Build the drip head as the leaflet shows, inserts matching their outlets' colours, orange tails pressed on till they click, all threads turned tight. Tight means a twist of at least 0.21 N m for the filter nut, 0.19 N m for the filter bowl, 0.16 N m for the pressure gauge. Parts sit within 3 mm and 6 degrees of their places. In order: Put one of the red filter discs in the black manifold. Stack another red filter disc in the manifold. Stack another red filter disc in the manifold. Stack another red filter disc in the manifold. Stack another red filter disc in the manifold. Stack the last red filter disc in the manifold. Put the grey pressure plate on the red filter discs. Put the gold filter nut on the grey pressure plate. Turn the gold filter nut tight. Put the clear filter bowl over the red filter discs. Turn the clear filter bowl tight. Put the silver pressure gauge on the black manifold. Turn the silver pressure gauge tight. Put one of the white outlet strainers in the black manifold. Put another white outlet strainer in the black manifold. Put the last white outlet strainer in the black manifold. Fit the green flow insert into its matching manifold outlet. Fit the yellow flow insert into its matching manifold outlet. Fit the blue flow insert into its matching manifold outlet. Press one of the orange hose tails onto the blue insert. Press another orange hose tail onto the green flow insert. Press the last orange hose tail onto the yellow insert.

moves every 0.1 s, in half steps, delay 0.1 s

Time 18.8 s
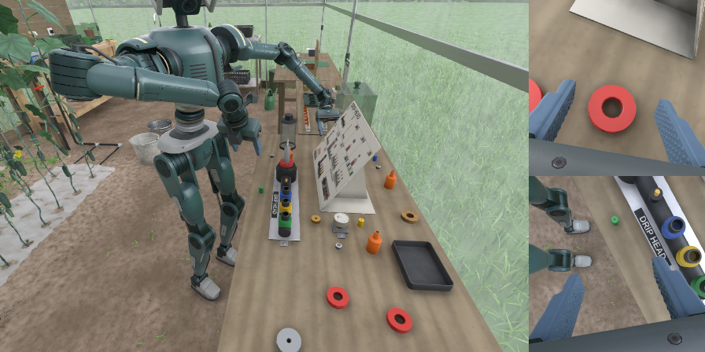C533 R486603437514590541594500467065e411534388 L580654565506570428400500491076e521565612

L500542497
L499526498
hold
hold
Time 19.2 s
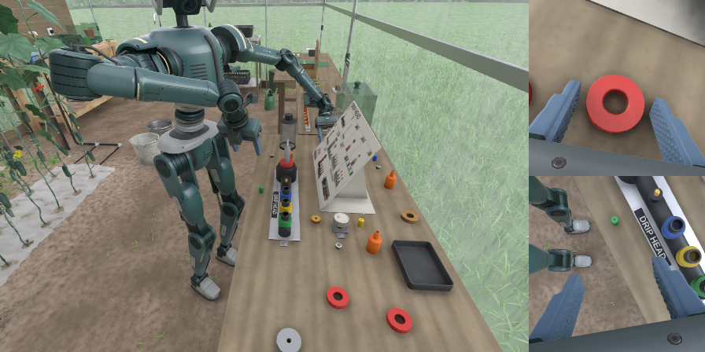C533 R486603437514590541594500467065e411534388 L579663564506570428400500491067e522571608

L500500500502500499482
hold
hold
hold
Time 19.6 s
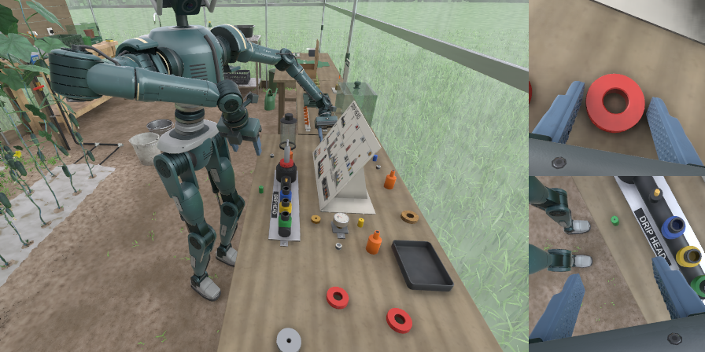C533 R486603437514590541594500467065e411534388 L579663564506570429400501491056e522571609

L500500500500500500493
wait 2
L500474500e502476509
L500442500
L496410495
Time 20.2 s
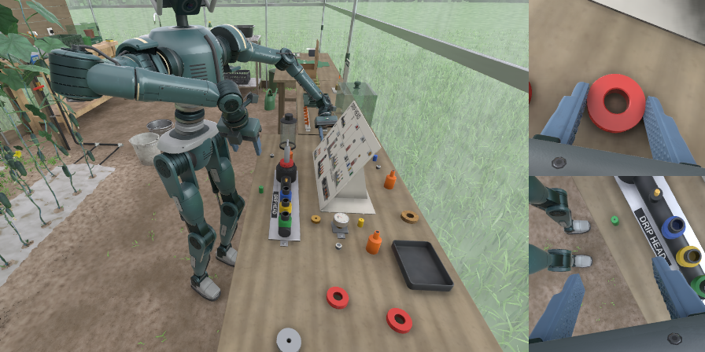C533 R486603437514590541594500467065e411534388 L579661564506570429400501492053e522569609

L489394491500502503500
L483386480500504503500
L476388468498508501500
L463398450498510501500
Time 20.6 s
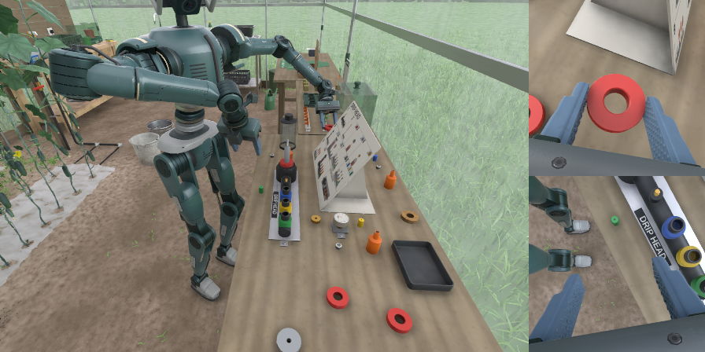C533 R486603437514590541594500467065e411533388 L577639562505570429400500492053e516556619

L450414438498512501500
L438438421500514500500
L431460409500516500500
L428474403498514501500
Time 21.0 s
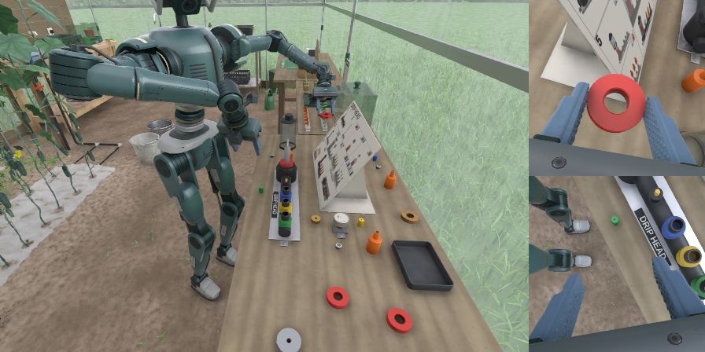C533 R486603437514590541594500467065e411533388 L565619546499570429400500502053e509552626

L427482402498514501500
Re500502500 L429484401500514500500e530492477
L429484401500516500500
L431482401500514500500
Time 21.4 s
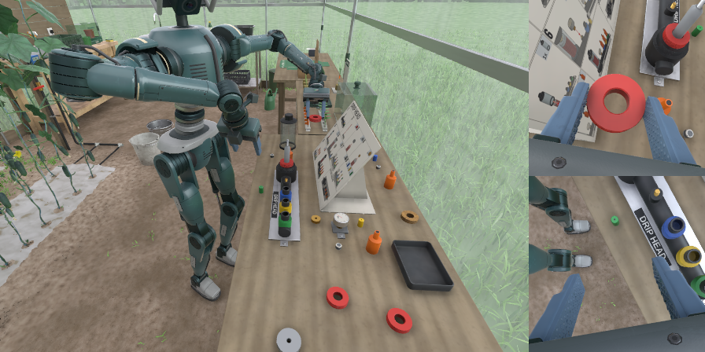C533 R486603437514590540594500467065e411534387 L549615525491570429401500513053e515551621

L429484401500514503500
L431484401498514501500e553484439
L433484400500514500500e557476428
L433488402500514500500e556476415
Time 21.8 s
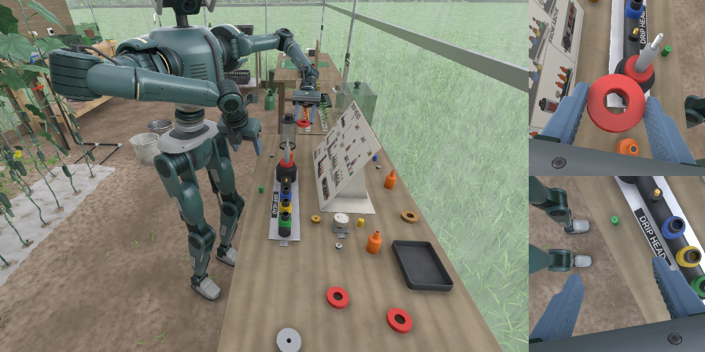C533 R486603437514590540594500467065e411534387 L536612506483570430403499523053e523549612

L434496407500512500500
L449506428498510501500
L468516453498508501500
L485514476
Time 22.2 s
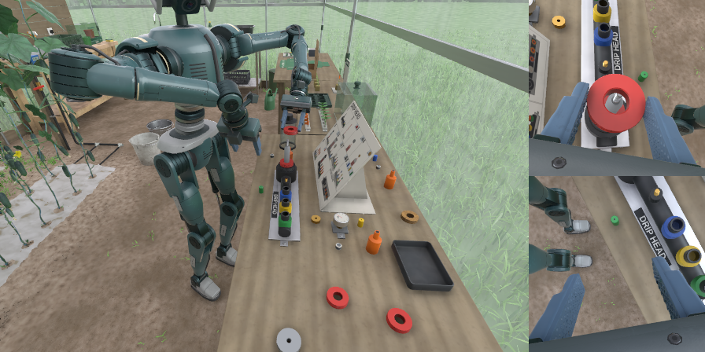C533 R486603437514590541594500467065e411533387 L522611487477570432405499532053e534544594

hold
hold
hold
L501518502
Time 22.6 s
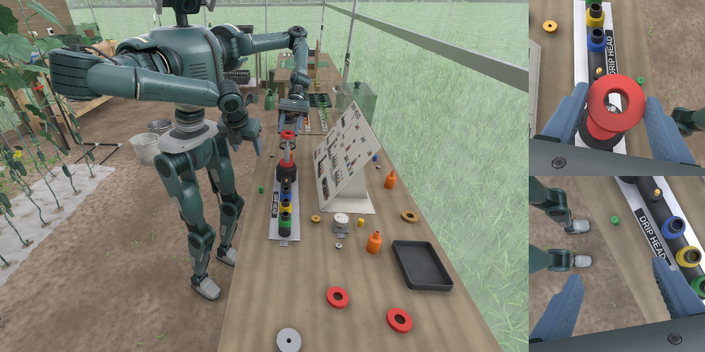C533 R486603437514590541594500467065e411533387 L520613484476569432406499533053e535545591

L501538502500500497500
L501550502
L501550502
L500556503
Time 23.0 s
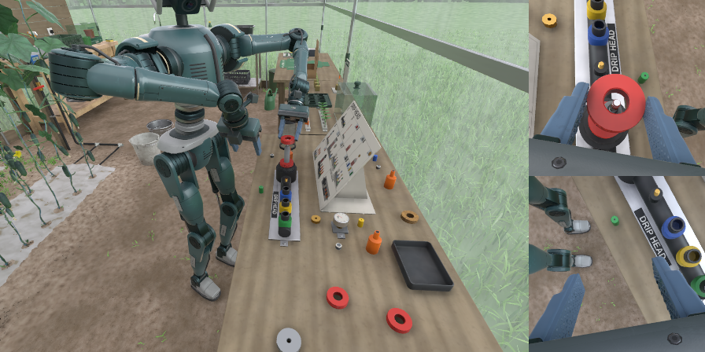C533 R486603437514590541594500467065e411533387 L520621484476570432406500533053e536549589

L501562502e505526485
L503564500
L503560500
L503548500
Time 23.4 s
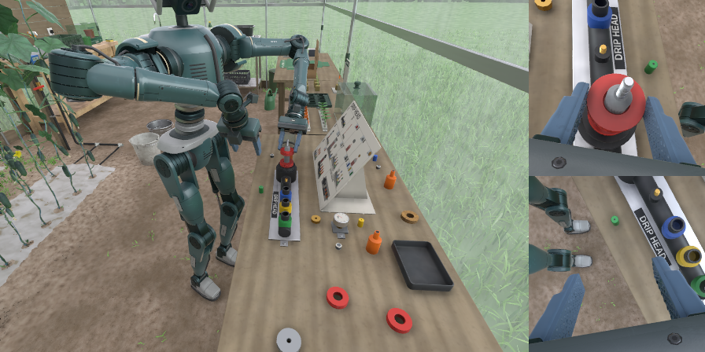C533 R486603437514590541594500467065e411534387 L520634484476569432406500534053e537557585

L501534502
L501516502
L503506500
hold
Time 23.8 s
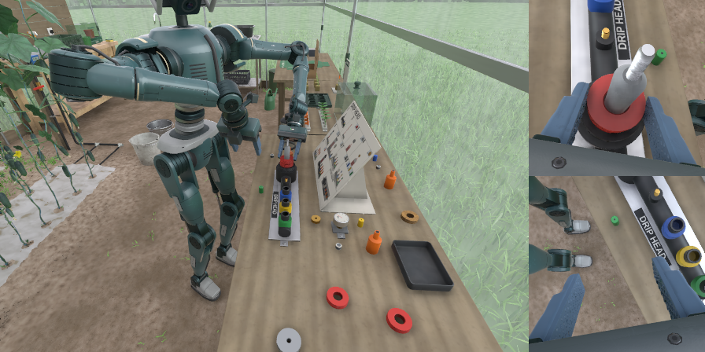C533 R486603437514590541594500467065e411534387 L520640484476569432406500534053e537560584

hold
L501502502500500500513
hold
hold
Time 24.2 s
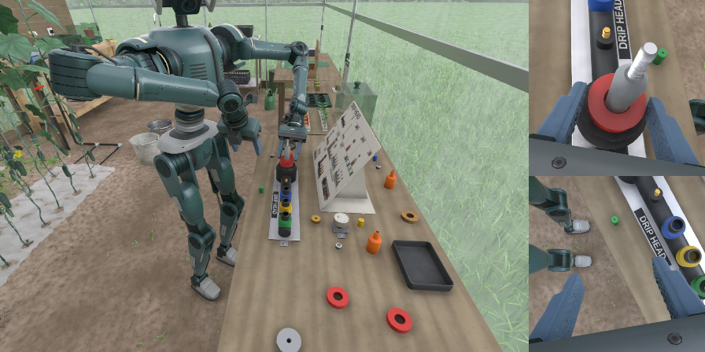C533 R486603437514590541594500467065e411534387 L520640484476570432406500534066e537560584

L500498500
L500494500
L500472500
L500444500
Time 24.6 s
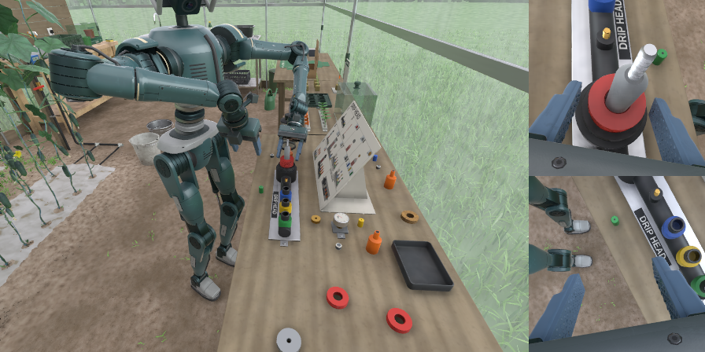C533 R486603437514590541594500467065e411534387 L520637484476569432406500534066e537558585

L500412500
Re500502500 L498394501e494436524
L501402504
L509420511501500502510
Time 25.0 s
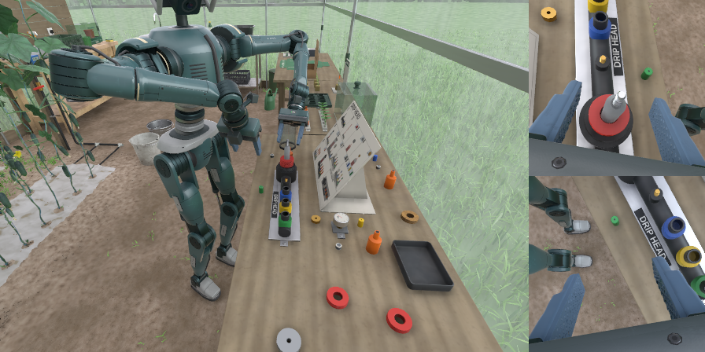C533 R486603437514590541594500467065e411534387 L521617485477570432406501533066e535546590

L530426529
L550426549
L562424563498496501500
L568424568498488501500
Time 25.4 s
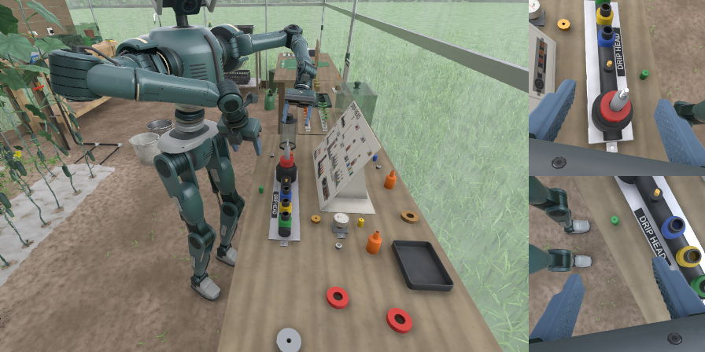C533 R486603437514590541594500467065e411534387 L530601494477570432405500532076e529544603

L577428569500472500500
L584432568500456500500
L590440568500450500500
L594448570500450500500
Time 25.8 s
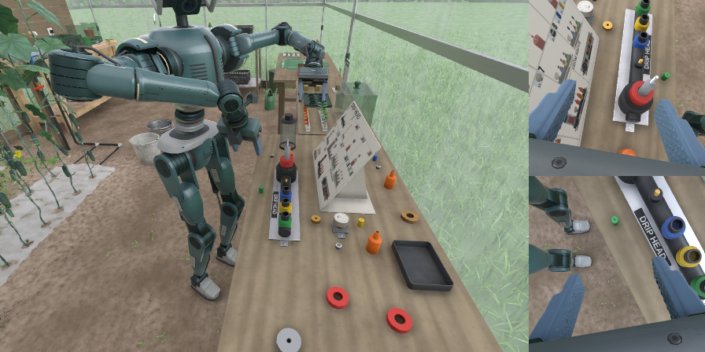C533 R486603437514590541594500467065e411534387 L548586509497570428400500504076e518544617

L599456570500450500500
L605464571500450500500
L608472568500450500500e488494508
L612480570500448500500
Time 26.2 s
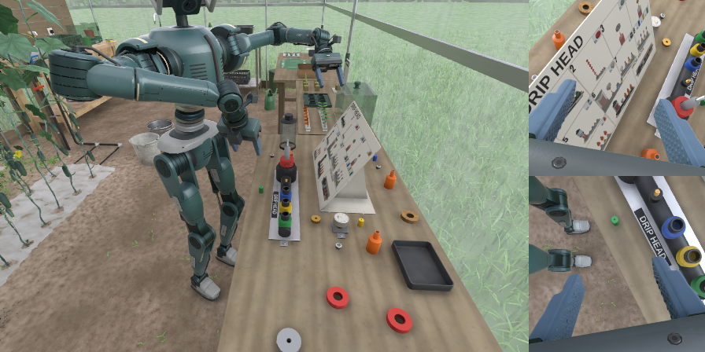C533 R486603437514590541594500467065e411534387 L571578524524570432406500467076e513544622

L614488569500450500500
L615500567501450502500
L614516560501450502500
L615532557502448499500
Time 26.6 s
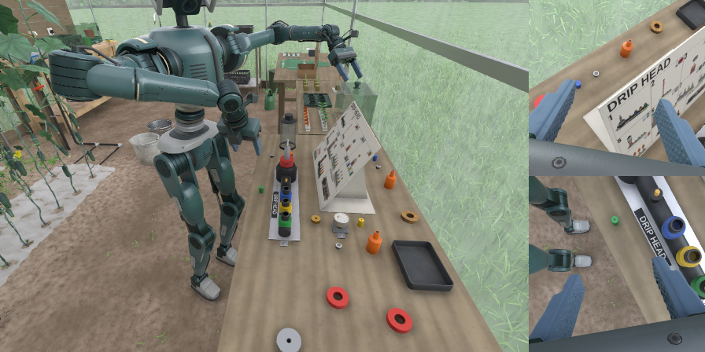C533 R486603437514590541594500467065e411534387 L596577538547570446425499434076e515543620

L607556548502448499500e533486464
Re504492502 L596574536502448499500e538488455
L578582523502452499500
L557590512500458500500
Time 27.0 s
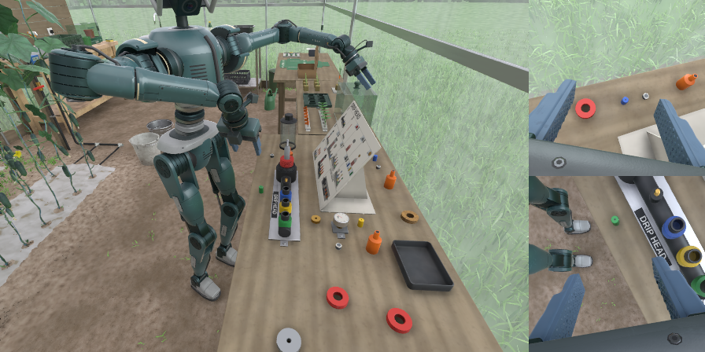C533 R486603437514590540594500467065e411533388 L617591547563570467454500411076e523541611

L543594508500460500500
L534594506502464499500
L528604502502472499500
L524614501500482500500e533538443
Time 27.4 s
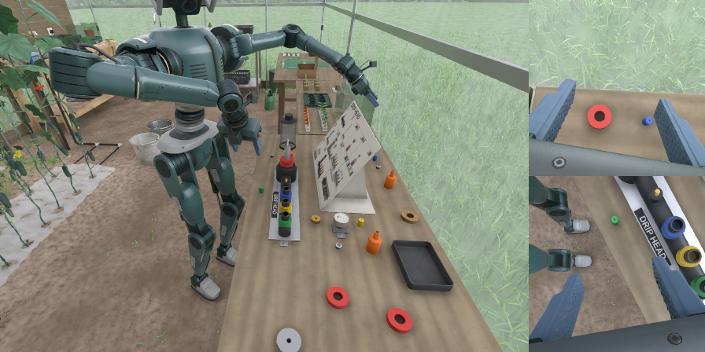C533 R486603437514590541594500467065e411533388 L625612549570570485479500402076e531546600

L521622500
L516622500500498500500
L508626501
L504620499
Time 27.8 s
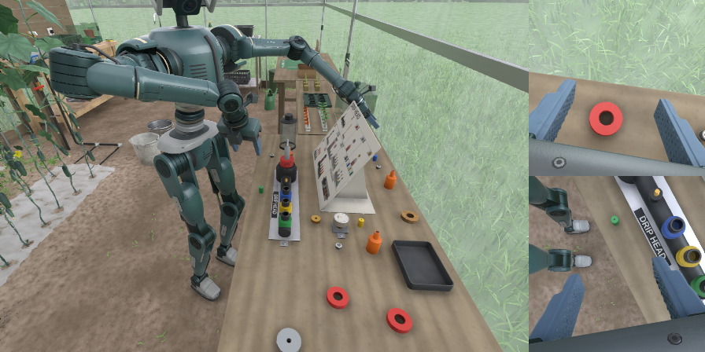C533 R486603437514590541594500467065e411533388 L629638549570570488483500401076e536559588

L502598499
L500572497e500548460
L499538498e501524476
L499512498
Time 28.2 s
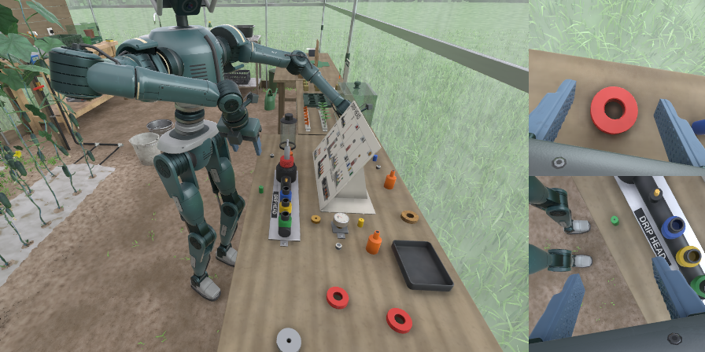C533 R486603437514590541594500467065e411533388 L629654548570570487482500402076e536570580

hold
hold
hold
L502516496502500499500
L503532495502500499491
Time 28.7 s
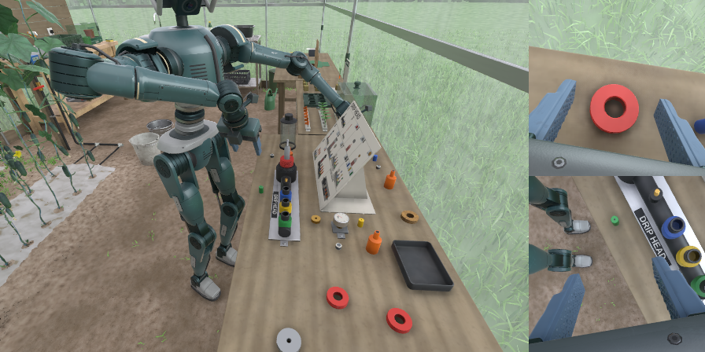C533 R486603437514590541594500467065e411533388 L629654548570570487483500402076e536570580

L502538496
L502532499
L502520499
hold
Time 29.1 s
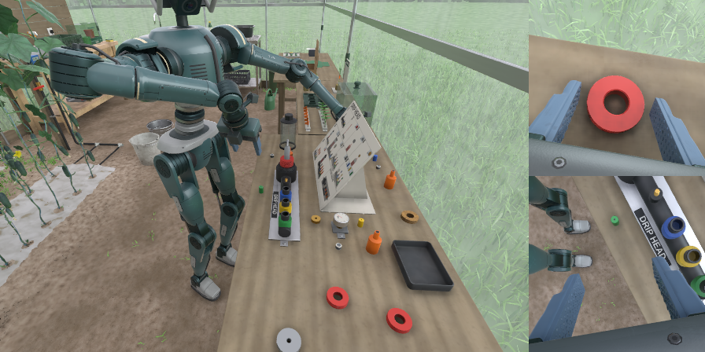C533 R486603437514590541594500467065e411533388 L629662547570570488482500402067e535577574

L500500500
L500500500499500498482
hold
hold
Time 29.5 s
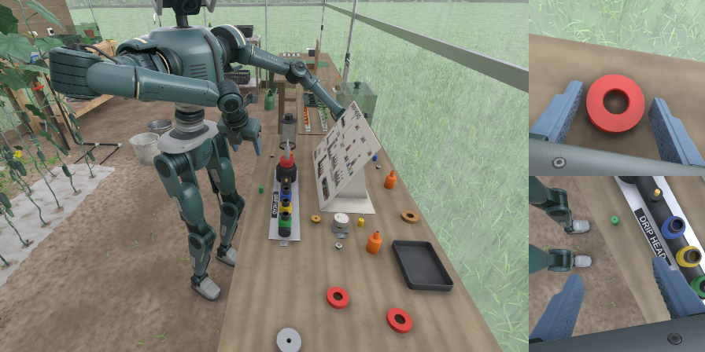C533 R486603437514590541594500467065e411533388 L629662547571569487482500402055e535577574

hold
hold
hold
L500500500500500500495
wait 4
L500474500
L499444498
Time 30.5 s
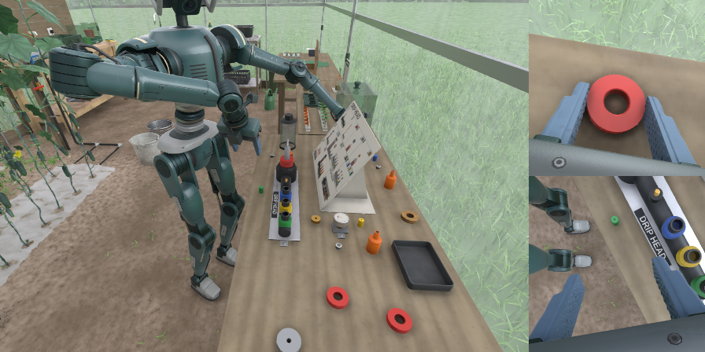C533 R486603437514590541594500467065e411533388 L629662547571569487482500402052e535577574

L498410501e510424552
L497392500e507414552
L494384500
L493382498
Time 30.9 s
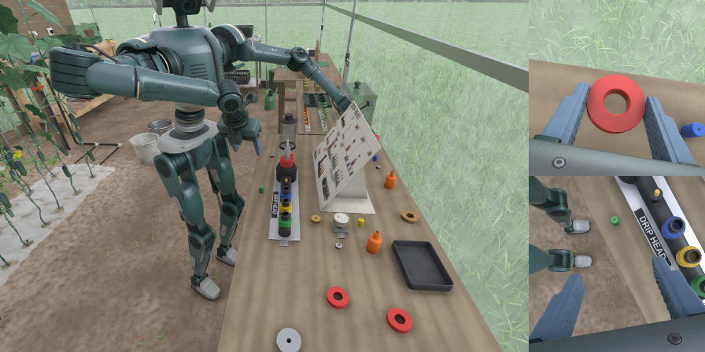C533 R486603437514590541594500467065e411533388 L629645547571569487483500402052e536563584

L492380497
L490380495
L486380493e481444537
L484384493e484444527
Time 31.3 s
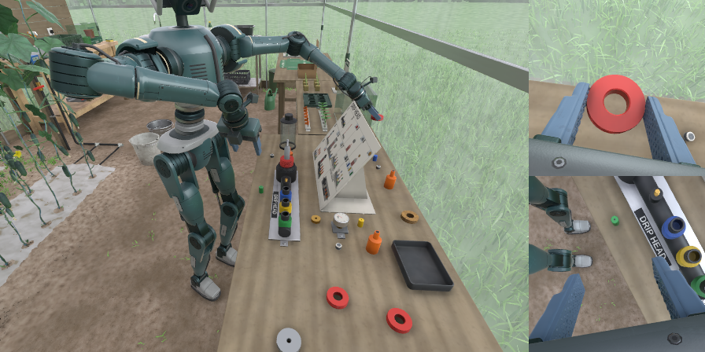C533 R486603437514590541594500467065e411533388 L627615547571569488483500402052e532546597

L477382491500500503500
L468386488500504503500
L455396478500522500500
L440414470500540500500
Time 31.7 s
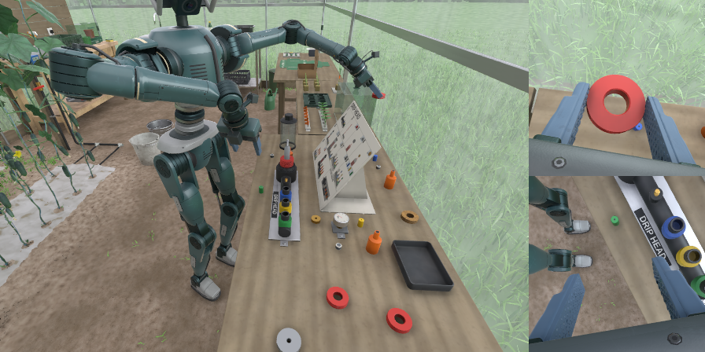C533 R486603437514590541594500467065e411533388 L621590544570570486480500402052e527538604

L422448461500548500500
L409486454500550500500
L398510445500554500500
L391522440500558500500e472518535
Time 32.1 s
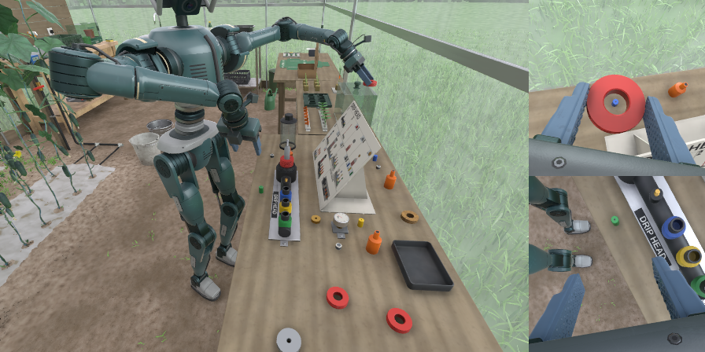C533 R486603437514590541594500467065e411533388 L603581536561570462447501415052e520540615

L389530437500558500500e476516528
L390534436500558500500e484514519
L392540435500558500500e494510508
L393542433498558501500e505508496
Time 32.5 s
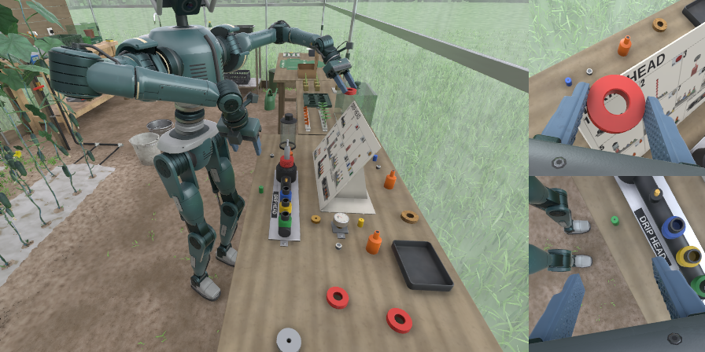C533 R486603437514590541594500467065e411533388 L582587524543570443419501441052e517543619

L396544433498558501500e515506484
L396544433500558500500e522504479
L398544432500558500500e531500466
L399544431500558500500
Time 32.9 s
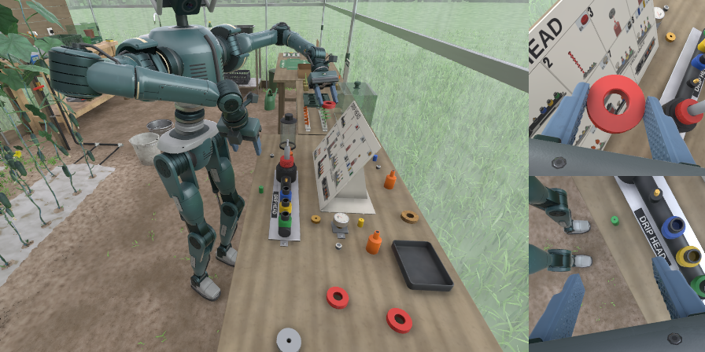C533 R486603437514590541594500467065e411533388 L556597509511570429401500485052e521544614

L401542430500558500500
L402542431500558500500
L403542433500556500500
L410538437500554500500
